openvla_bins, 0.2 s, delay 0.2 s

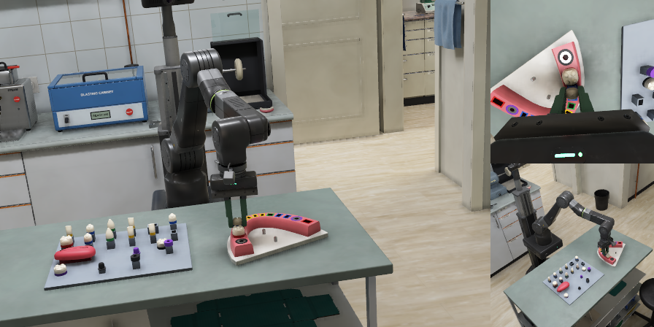R -19 143 1620, 8 95 30, -100 9 0, 22. Base. Camera 1567, -8 -95 -30

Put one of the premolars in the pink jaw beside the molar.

128 131 129 128 128 128 0 128 128 128
